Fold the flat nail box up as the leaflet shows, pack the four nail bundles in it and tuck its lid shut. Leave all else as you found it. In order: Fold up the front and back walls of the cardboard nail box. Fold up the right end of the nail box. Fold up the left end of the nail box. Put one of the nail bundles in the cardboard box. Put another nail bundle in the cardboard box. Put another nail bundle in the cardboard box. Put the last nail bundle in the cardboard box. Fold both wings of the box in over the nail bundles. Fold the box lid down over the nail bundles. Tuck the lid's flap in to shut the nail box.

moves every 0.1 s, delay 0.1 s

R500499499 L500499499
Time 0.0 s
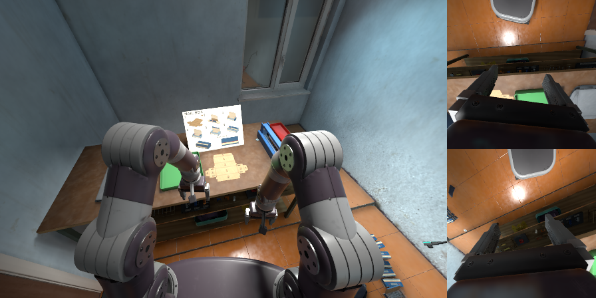C544 R539680322500600499400500503094e541555304 L470663342500600499400500503094e462549302

B504501502
B514503507
B529505514
B542507521
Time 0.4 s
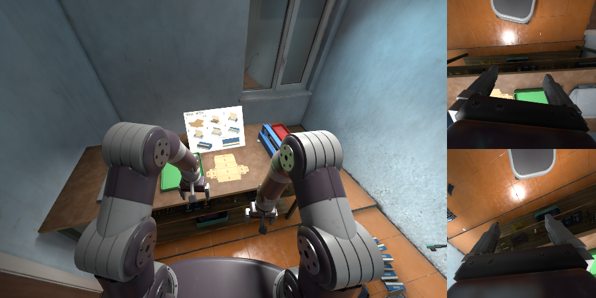C543 R539680323500600500400500503094e541555307 L470663343500600500400500503094e462549305

B552510526
B556511528
B559512528
B555511527
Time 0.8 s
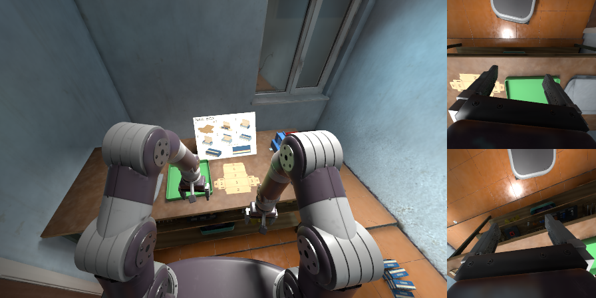C544 R539680322500600499400500503094e541555303 L470663342500600499400500503094e462549301

B547509524
B537507519
B524504512
hold
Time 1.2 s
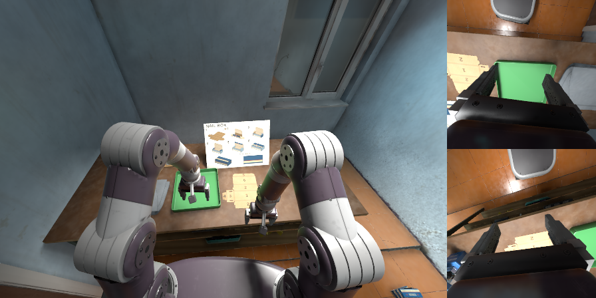C544 R539680321500600499400500503094e542555301 L470663341500600499400500503094e463549300

hold
hold
hold
hold
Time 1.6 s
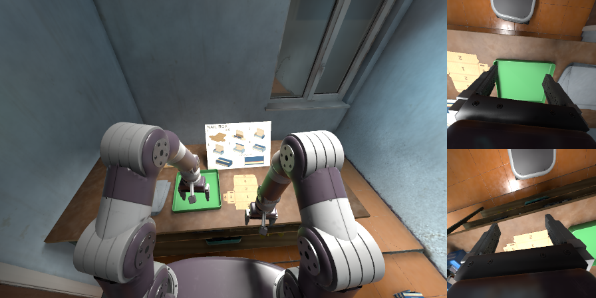C543 R539680322500600499400500503094e541555305 L470663342500600500400500503094e462549303

hold
hold
R500499498
hold
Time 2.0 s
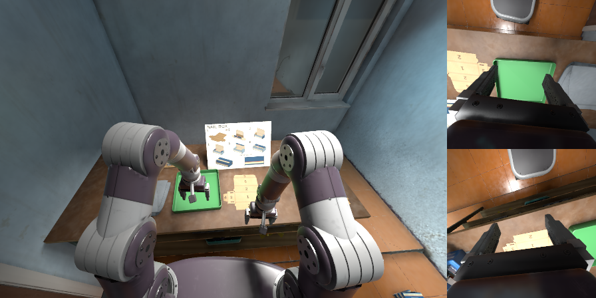C544 R539680322500600499400500503094e541555303 L470663342500600499400500503094e462549302

hold
R501500501500501500500 L501500500500499500500
R504503508500507501500 L506504504497493497500
R508505515499513501500 L512508507495486494500
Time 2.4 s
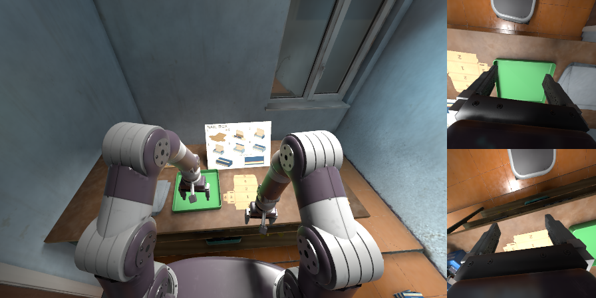C544 R539680323500600499400500504094e542555304 L470664342500600499400500501094e462549302

R510506518499517501500 L514510508493483493500
R510507519499518501500 L515510509493482493500
R510507519499517501500 L515509509494483493500
R510506519499517501500 L515509508494482493500
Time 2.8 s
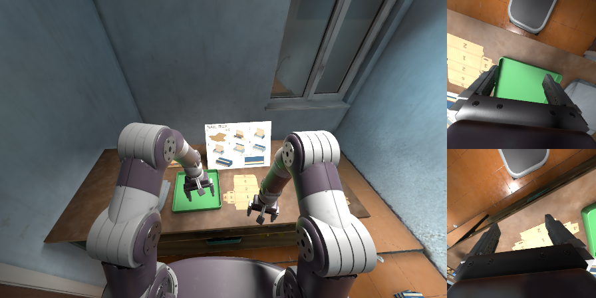C544 R543684330498600497404499528094e545559309 L476668346511599490403508476094e463555309

R510506518500517501500 L514509508493483493500
R510506518500517501500 L514510509493482492500
R510506519499517501500 L514510510494483492500
R509507519499517501500 L514510510494482493500
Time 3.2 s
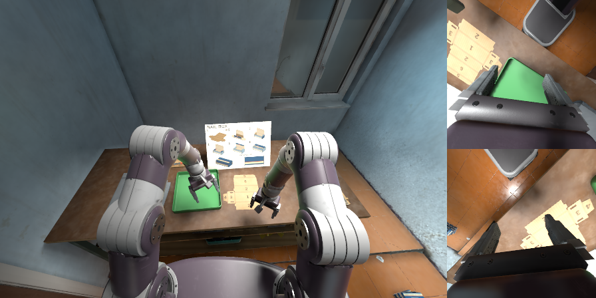C544 R548687339495600496416498554094e550564315 L483673351526595484415515449094e462563318

R509507518499517501500 L514509510494483493500
R510506518500517501500 L514509510494483493500
R510506518500517501500 L513508509494482492500
R510507519500517501500 L511508508494482492500
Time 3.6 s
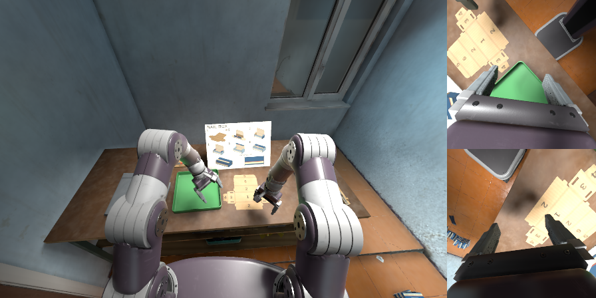C544 R551690346493600496430498571094e553568318 L488677355537591484430516430094e462568322

R510506519499517501500 L510508508494483493500
R510506519499517501500 L510508508493483493500
R509506518499517501500 L510507508493482493500
R509507518500517501500 L510508508494482493500
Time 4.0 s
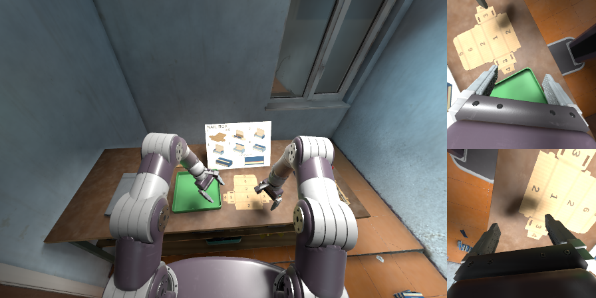C544 R556693355490599496452499588094e557575323 L493681359552585487455513412094e460575326

R510507519500517501500 L512512509494482493500
R510506519499517501500 L514517512494482493500
R510506519499517501500 L517525513494482492500
R509507519500517501500 L518530514494482492500
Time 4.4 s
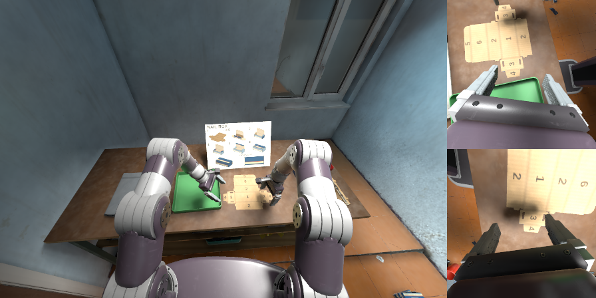C544 R559696363488599497472499596094e560579326 L498686363561579493477509403094e459581329

R510507518500517501500 L516531513494482493500
R509506517500516501500 L512527511494484494500
R505503510500510501500 L507516506497490496500
L502506501499496498500
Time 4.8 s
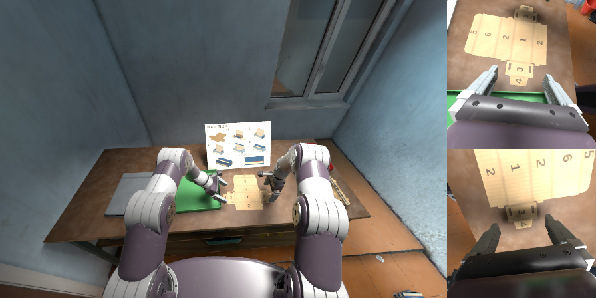C544 R563699370486599499495500600094e562586328 L504699368569572501501500400094e461595334

hold
hold
R500499499500500500500
hold
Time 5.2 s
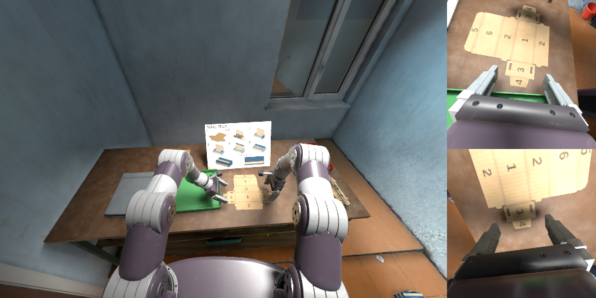C544 R563699371486599500497500600094e563587329 L505699369570572502503500400094e461597334

hold
hold
L500498498
hold
hold
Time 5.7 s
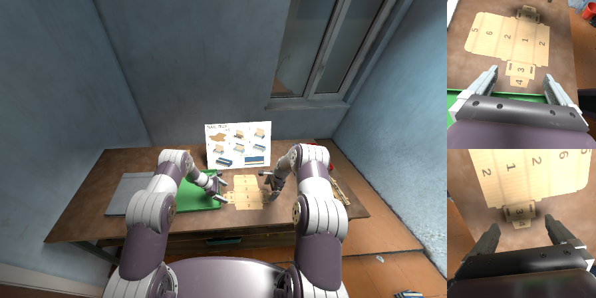C544 R564699370486599499497500600094e563587329 L505699368569572502503500400094e461596334

hold
R496510498500500495500 L502502500
R493521498501500490500 L504504499
R493524498501500489500 L505506499
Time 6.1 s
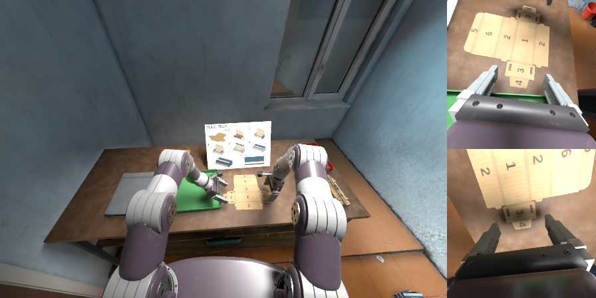C544 R562704370492600500497500600094e560589330 L506700369569572502502500400094e461597334

R495519498501500492500 L505506499
R497516497 L506505499
R499513498 L506504499
R500508499 L506505499
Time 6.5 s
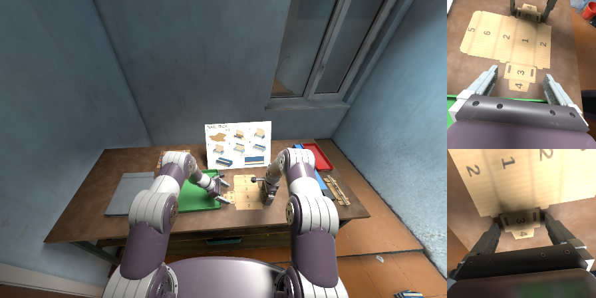C544 R561711370499600500497500600094e557593332 L508702369569572502502500400094e463599334

R500504500500500500481 L505506499
R500505500 L505506500
R500505499501500500500 L505505500
R500504499 L504503500
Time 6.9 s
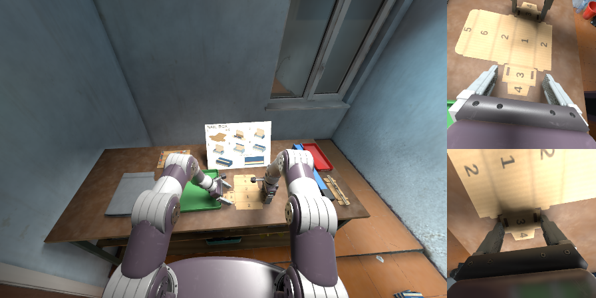C544 R561711371500600499497501600077e557595333 L510705369569572502502500400094e465602335

R501502499
R503495499501500502500
R505486499501500504500
R506479499501500506500
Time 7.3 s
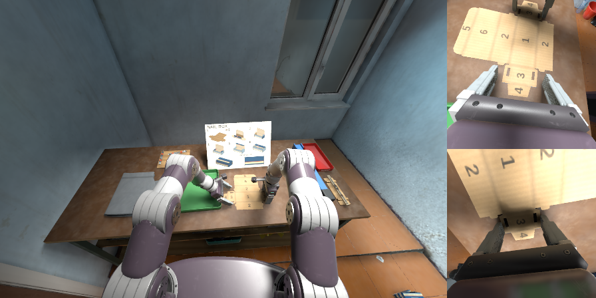C544 R562710370498600499497500600077e558594332 L511706369569572502502500400094e465603335

R506477499500500506500 L502499498
R506477498500500506500 L513500499
R505479499500500505500 L524501500
R503487500 L528502500
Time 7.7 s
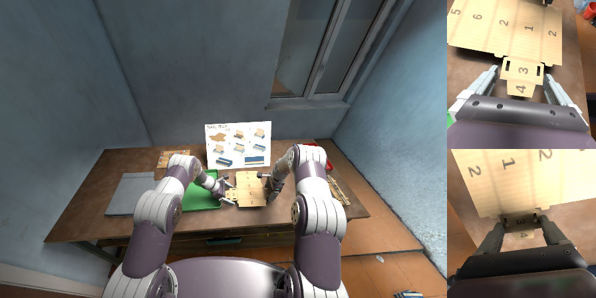C544 R565700370489599500497500600077e563586329 L516706369569572502502500400094e469604334

R501496499 L526503499
R500506499499500502500 L515501499
R499513499 L505499499
R499516499500500502500
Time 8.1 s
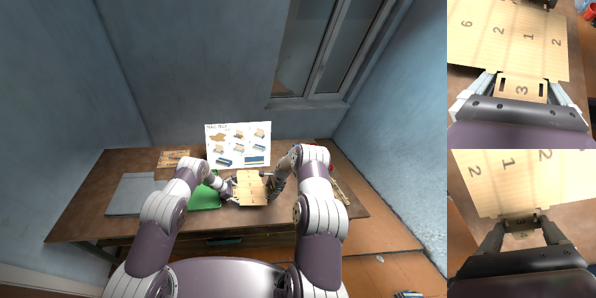C544 R565702370486599499497501600077e564588329 L523707369569572502502500400094e473605334

R499517499501500502500
R500517499501500503500
R500516499
R499509499500500501500
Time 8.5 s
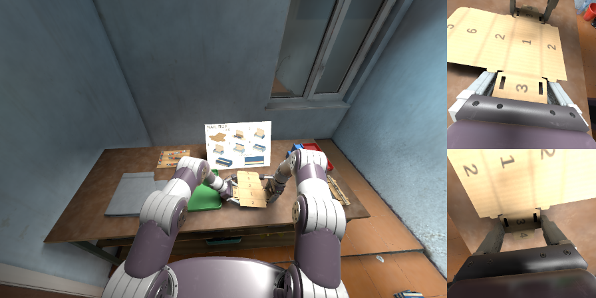C544 R565708370483599499497500600077e565593330 L523707369569572502502500400094e473605334

R499503499
hold
hold
hold
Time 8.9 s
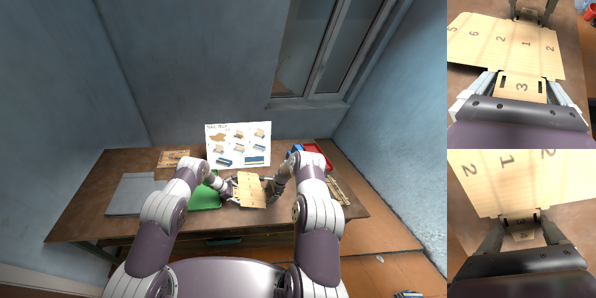C544 R565710370483599499497500600077e566596331 L523707369569572502503500400094e473605334

hold
R499498499
R499498498
R499498498
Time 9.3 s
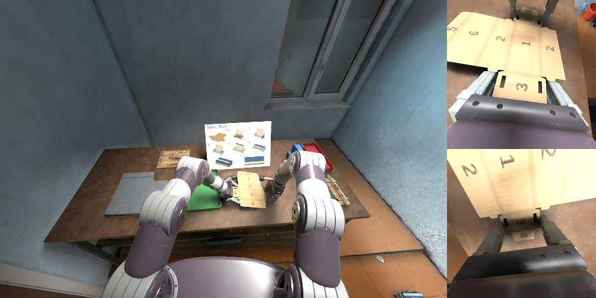C544 R565710370483599500497500600077e565595331 L523707369569572502503500400094e473605334

hold
hold
hold
R499499499500500500517
hold
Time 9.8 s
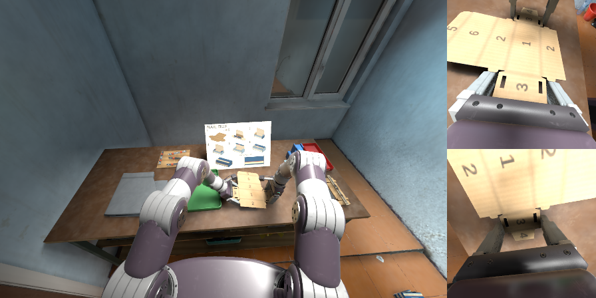C544 R565710370483599499497500600077e565595331 L523707369569572502503500400094e473605334

hold
hold
R496490499
R491475499
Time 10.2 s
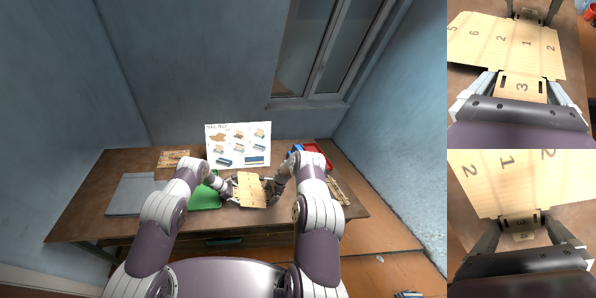C544 R565710370483599499497500600094e565594330 L523707369569572502502500400094e473605334

R480470499500500504500 L499499499
R466478500500500511500
R455488501499500516460
R449492501499499517460
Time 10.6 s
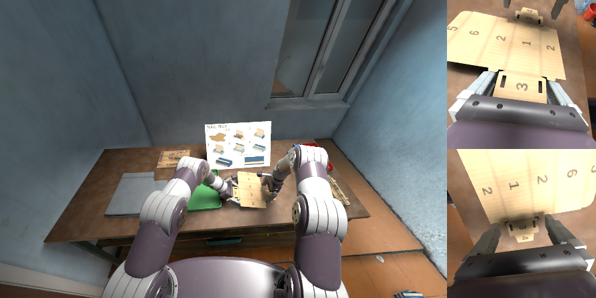C544 R557700370476597500497500600094e563588329 L523707369569572502502500400094e473605334

R452495501500499516460
R460498501500500513460
R472504500500500509460
R485511499500500505483
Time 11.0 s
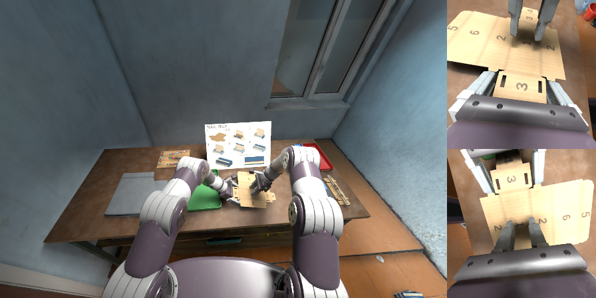C544 R537699371455590498497500600004e557591331 L523707369569572502502500400094e473605334

R493516499 L501499499
R497518499 L504500500
R497518500 L505501500
R496520499 L504501499
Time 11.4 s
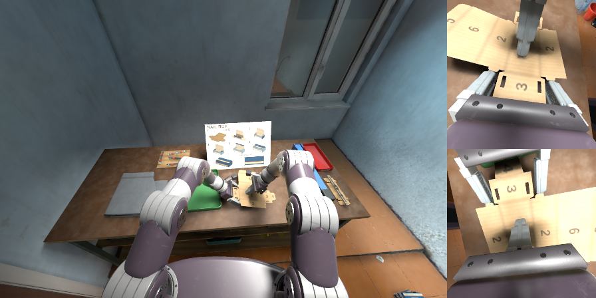C544 R534704371453588498497500600000e557596332 L523708369569572502503500400094e474606334

R496520498 L504501500
hold
hold
R498504499
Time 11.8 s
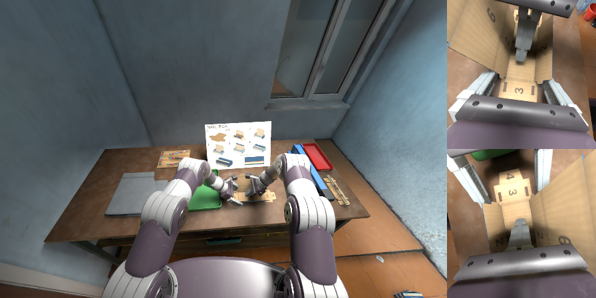C544 R534709371453588499497500600000e557600334 L524708369569572501503500400094e474607335

hold
L503499500501500499490
L504496500501499499490
R498503499 L504494500501499500490
